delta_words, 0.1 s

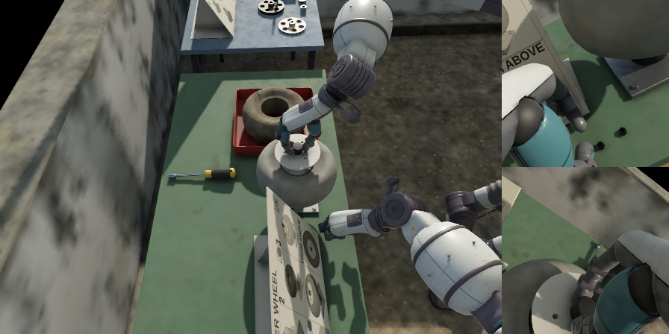R 97 815 689, 1 100 0, -100 1 2, 18, tips 21 38 153, 35 77 155, 8 76 154. L 216 1010 512, 1 99 14, 100 0 -1, 6, tips 24 -40 133, 27 -77 135, 8 -54 93. Base. Camera 1043, -4 80 60, 100 4 0

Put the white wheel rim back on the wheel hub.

R down 11 near 10 tipaway 0 close 15t504530489i496480493m500488495 L up 1 tipaway 0 close 1t500500500i500500500m500500500 B500500500
